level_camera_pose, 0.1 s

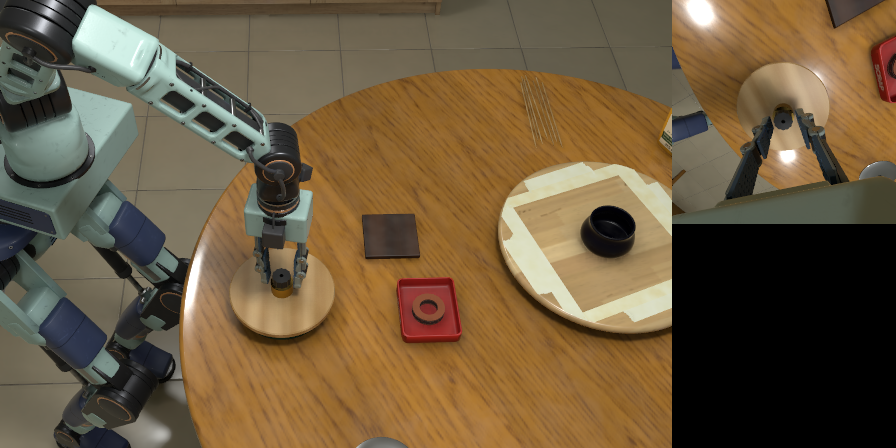R -63 1132 821, 0 100 -1, 99 0 -16, 42. Base. Camera 1224, 2 77 63, 100 -2 0
R484783455500600499599500484042 B500500500

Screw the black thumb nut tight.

R484783455500600499595500532042
